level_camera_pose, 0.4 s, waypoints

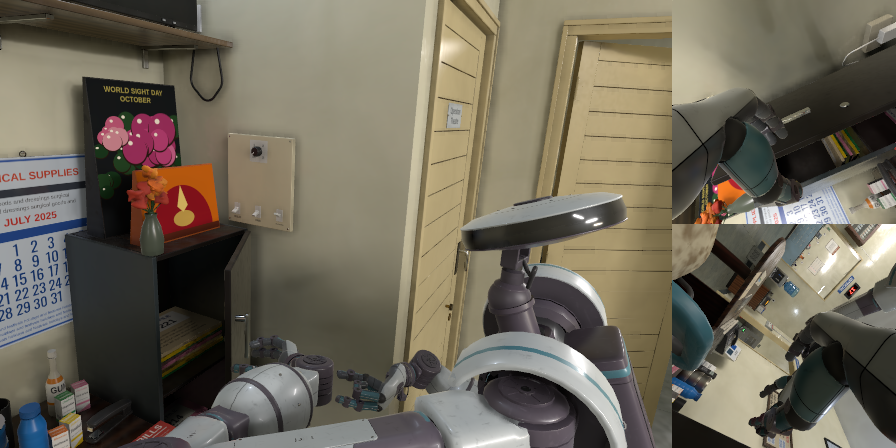R 54 682 1015, -99 -13 3, -3 1 -100, 56, tips 22 6 153, 22 110 155, 8 55 93. L -185 599 989, -93 20 31, -31 0 -95, 70, tips 21 -13 153, 30 -103 155, 6 -103 154. Camera 1678, 1 24 97, 100 -5 0
R513671504401487503497501400056t500500500i500500500m500500500 L454650497407520531469500405070t500500500i500500500m500500500

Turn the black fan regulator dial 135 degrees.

R482657515403498523477527407057t500501500 L431647473413521544455499411071t500501500i500501500m500501500
